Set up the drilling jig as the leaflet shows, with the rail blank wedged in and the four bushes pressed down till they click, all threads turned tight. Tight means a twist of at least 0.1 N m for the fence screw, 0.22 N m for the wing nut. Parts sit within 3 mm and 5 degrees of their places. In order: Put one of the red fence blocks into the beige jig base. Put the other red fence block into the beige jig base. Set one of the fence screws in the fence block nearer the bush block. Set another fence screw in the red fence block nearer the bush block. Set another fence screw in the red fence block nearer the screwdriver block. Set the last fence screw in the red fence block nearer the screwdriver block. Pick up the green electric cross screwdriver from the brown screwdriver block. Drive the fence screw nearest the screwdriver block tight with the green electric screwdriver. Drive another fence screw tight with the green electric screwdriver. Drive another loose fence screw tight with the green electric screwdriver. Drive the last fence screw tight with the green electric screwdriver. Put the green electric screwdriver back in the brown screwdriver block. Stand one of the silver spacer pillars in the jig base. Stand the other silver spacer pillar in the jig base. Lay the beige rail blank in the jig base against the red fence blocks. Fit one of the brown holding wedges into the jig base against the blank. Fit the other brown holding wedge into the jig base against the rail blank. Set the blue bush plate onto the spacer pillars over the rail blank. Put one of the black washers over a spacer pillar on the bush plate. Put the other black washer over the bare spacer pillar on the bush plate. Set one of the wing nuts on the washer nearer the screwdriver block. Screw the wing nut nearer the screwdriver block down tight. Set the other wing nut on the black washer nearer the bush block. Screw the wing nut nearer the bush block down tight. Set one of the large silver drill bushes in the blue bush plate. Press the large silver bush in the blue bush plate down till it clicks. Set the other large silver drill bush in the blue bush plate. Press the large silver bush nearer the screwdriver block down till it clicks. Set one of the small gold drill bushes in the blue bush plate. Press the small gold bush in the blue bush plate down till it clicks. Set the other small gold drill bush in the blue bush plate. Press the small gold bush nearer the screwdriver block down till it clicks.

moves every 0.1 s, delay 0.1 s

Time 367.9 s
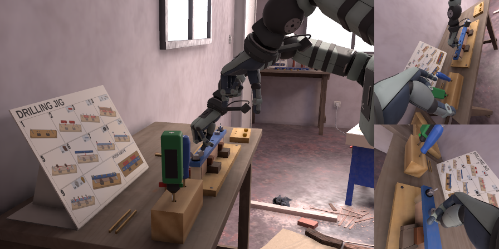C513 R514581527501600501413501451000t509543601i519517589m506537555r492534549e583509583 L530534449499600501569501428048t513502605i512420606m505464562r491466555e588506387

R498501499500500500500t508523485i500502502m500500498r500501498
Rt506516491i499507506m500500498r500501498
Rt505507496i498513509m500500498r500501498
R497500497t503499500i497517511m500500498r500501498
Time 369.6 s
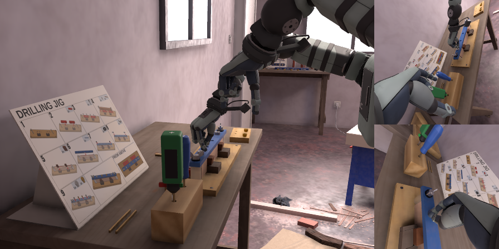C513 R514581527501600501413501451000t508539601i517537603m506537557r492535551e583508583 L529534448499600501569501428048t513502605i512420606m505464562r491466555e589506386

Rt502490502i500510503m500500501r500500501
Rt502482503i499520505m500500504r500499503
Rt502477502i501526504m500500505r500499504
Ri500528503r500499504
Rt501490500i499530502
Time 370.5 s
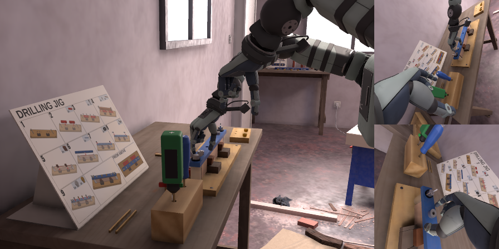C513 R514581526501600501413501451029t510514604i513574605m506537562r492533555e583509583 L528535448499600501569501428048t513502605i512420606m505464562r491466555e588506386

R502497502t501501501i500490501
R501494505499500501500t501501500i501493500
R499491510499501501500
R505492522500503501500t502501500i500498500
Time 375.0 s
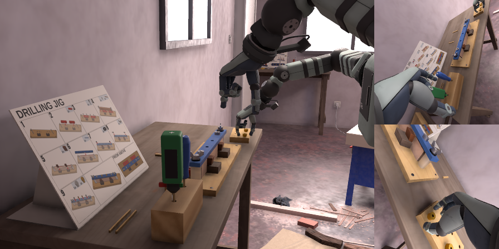C513 R559596628500600501400500494022t512515604i513563606m506537562r492533555e648524626 L529534448499600501569501428048t513502605i512420606m505464562r491466555e588506386

hold
Rt500501500i500498500
Rt500505500i500494500
hold
Ri500494500
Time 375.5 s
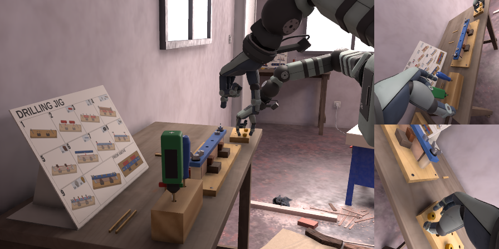C513 R559596628499600501400499494018t513518604i513560606m506537562r492533555e648524626 L529534448499600501569501428048t513502605i512420606m505464562r491466555e588506386

Rt500504500i500494500
Rt500504500i500494500
Rt500504500i500494500
Rt500504500i500494500
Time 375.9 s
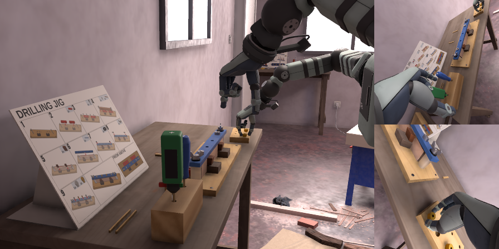C513 R559596628499600501400500494010t513522604i513553606m506537562r492533555e648524626 L529534448499600501569501428048t513502605i512420606m505464562r491466555e588506386

Rt500504500i501493500
Rt500501500i500497499
Rt500505498i501493497
Rt501510497i502489495m500500497r500500498
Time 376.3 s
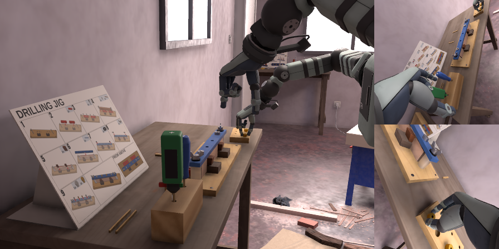C513 R558596628499600501400499494007t513523605i513550606m506537562r492533555e648524626 L529534448499600501569501428048t513502605i512420606m505464562r491466555e588506386

Rt501514496i502486495
Rr500500497
Rm500500497
Rr500500498
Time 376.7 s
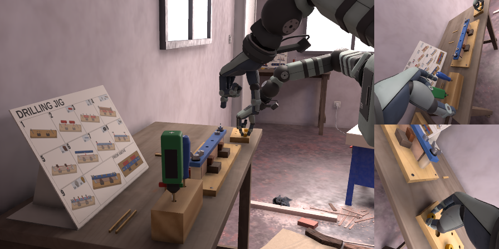C513 R558596628499600501400500494005t512525604i513548606m506537559r492533553e648524626 L529534448499600501569501428048t513502605i512420606m505464562r491466555e588506386

Rt502513496m500500497r500500498
R501498500
R500491499m500500498r500500498
R499483496
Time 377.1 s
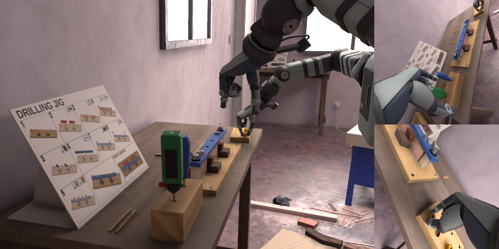C513 R559596628500600501400500494005t513525604i513549606m506537556r492534551e648524626 L529534448499600501569501428048t513502605i512420606m505464562r491466555e588506386

R494480487m500500498r500500498
R489480478500501500500
R484479469e482489498
R481478463500501500500m500501498r500501499e477488497
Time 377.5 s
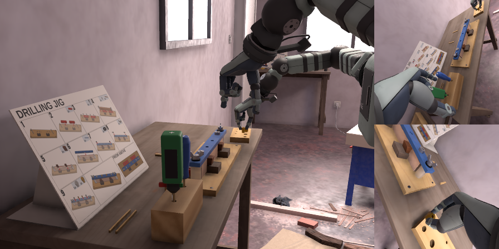C513 R555587622499600501400499495005t513525604i513549606m506537554r492534549e647521626 L529534448499600501569501428048t513502605i512420606m505464562r491466555e588506386

R480478460500501500500
R480479459500501500500
R479481458500502500500
R478481457r500501499
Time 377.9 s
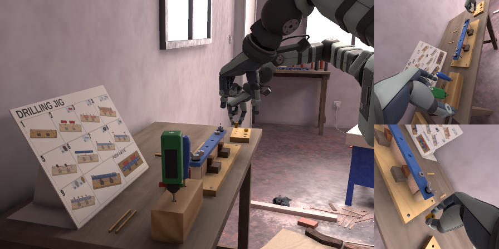C513 R547579607500600501400500496006t513525604i513549606m506538553r492534548e636515624 L529534448499600501569501428048t513502605i512420606m505464562r491466555e588506386

R478483457500501500500
R479485457500501500500
R478487457e462486478
R478489457500501500500e462488475
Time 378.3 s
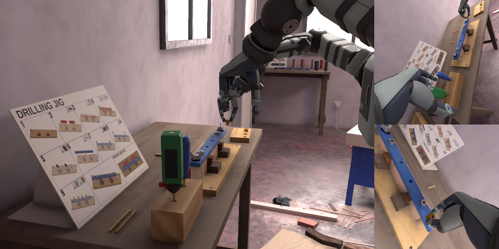C513 R535571586500600501400500498006t513525604i513549606m506538553r492535547e621506618 L529534448499600501569501428048t513502605i512420606m505464562r491466555e588506386

R478495457500502500500e462491473
R479500459
R483509466
R488516475500501501500
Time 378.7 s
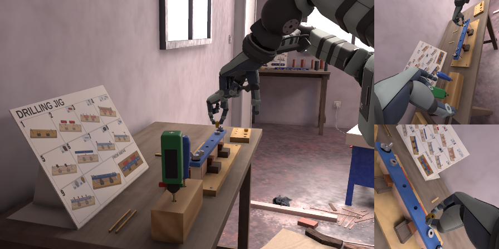C513 R525570568500600501400500500006t513525604i513549606m506538553r492535547e605501607 L529534448499600501569501428048t513502605i512420606m505464562r491466555e589506386

R495518487
R499516496
R501509501
hold
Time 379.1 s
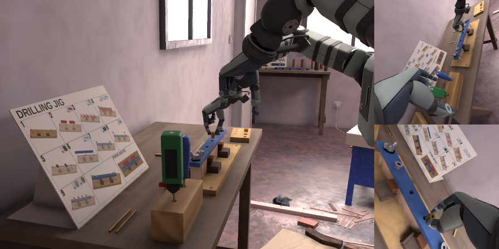C513 R522578563500600501400500501006t513525604i513549606m506538553r492535547e598504602 L529534448499600501569501428048t513502605i512420606m505464562r491466555e589506386

hold
R502499500
hold
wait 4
R502499502
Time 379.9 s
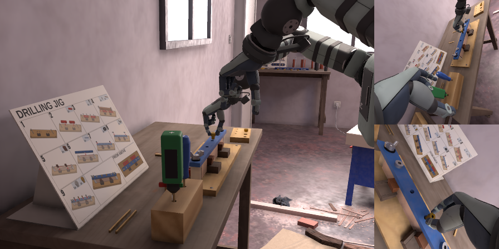C513 R522578563500600501400500501006t513525604i513549606m506538553r492535547e598504602 L529534448499600501569501428048t513502605i512420606m505464562r491466555e589506386

hold
hold
hold
R500500500
R499500499499500499500
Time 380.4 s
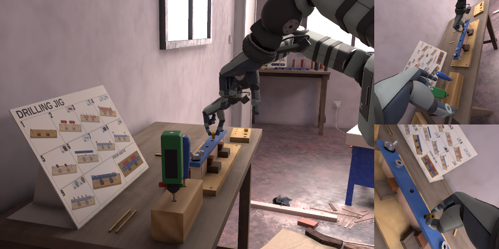C513 R523578563500600501400500501006t513525604i513549606m506538553r492535547e598504602 L529534448499600501569501428048t513502605i512420606m505464562r491466555e589506386

R499500499
hold
R501501501
R502503501
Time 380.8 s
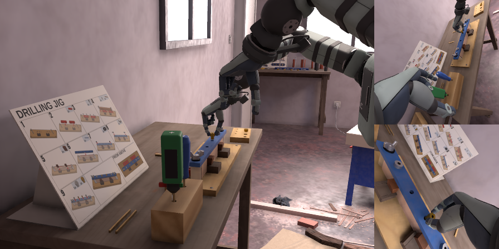C513 R522578563501600500400501501006t513525604i513549606m506538553r492535547e597504601 L529534448499600501569501428048t513502605i512420606m505464562r491466555e589506386

R502504501
R501504500
R501505500
R501506501
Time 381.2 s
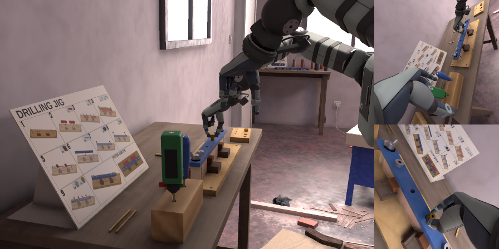C513 R522579562500600500400500501006t513525604i513549606m506538553r492535547e597505601 L529534448499600501569501428048t513502605i512420606m505464562r491466555e589506386

R502506502
R501499501
hold
hold
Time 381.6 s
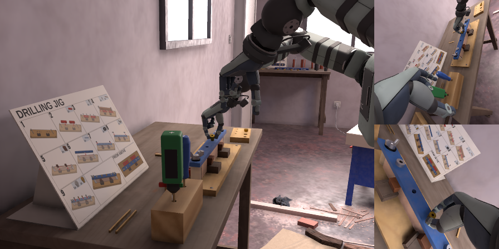C513 R522580562500600500400500501006t514525604i513549606m506538553r492535547e596506601 L529534448499600501569501428048t513502605i512420606m505464562r491466555e589506386

hold
hold
hold
R502497501
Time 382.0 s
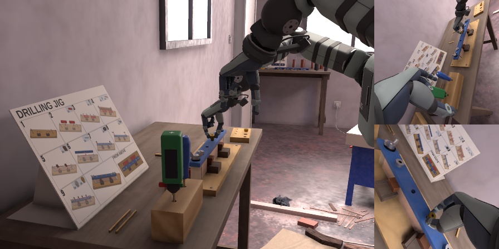C513 R522580562501600500400501501006t514525604i513549606m506538553r492535547e596505601 L529534448499600501569501428048t513502605i512420606m505464562r491466555e589506386

R502494501
hold
hold
hold
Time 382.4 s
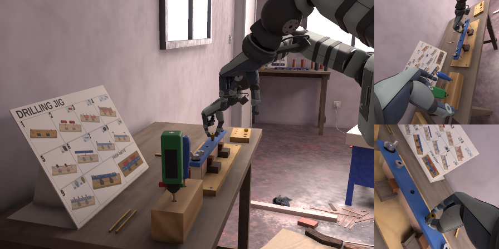C513 R522579562501600500400501501006t514525604i513549606m506538553r492535547e597505601 L529534448499600501569501428048t513502605i512420606m505464562r491466555e589506386

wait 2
R501498502495500503500
R502497503490500505500
R503498505489500505500t500512497r500501500
R503499504491500504500
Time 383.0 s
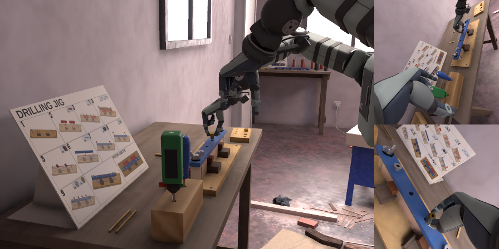C513 R522578562497600493400497501006t514525604i513549606m506538553r492535547e600506605 L529535448499600501569501428048t513502605i512420606m505464562r491466555e589506386

R501499502495500503500
hold
hold
hold
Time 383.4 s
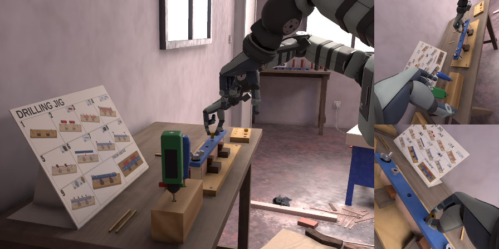C513 R522578563493599485400493501006t513524604i513548606m506538552r492536547e603509609 L529534448499600501569501428048t513502605i512420606m505464562r491466555e589506386

hold
hold
R501499499499500498500
R501499498499500496500
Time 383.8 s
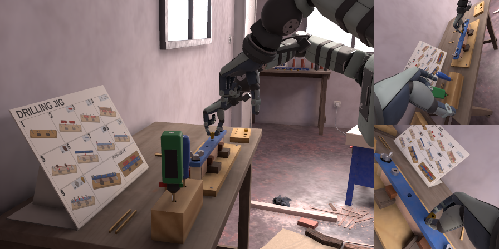C513 R522578563493599485400493501006t513524604i513548606m506538552r492536547e603509609 L529534448499600501569501428048t513502605i512420606m505464562r491466555e589506386

hold
hold
hold
hold
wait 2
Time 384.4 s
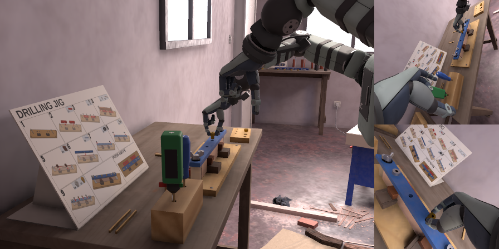C513 R522578563496599484400496501006t513524604i513548606m506538552r492536547e602508608 L529534448499600501569501428048t513502605i512420606m505464562r491466555e589506386

hold
R501501501
R501502501
R501503501
R501504501
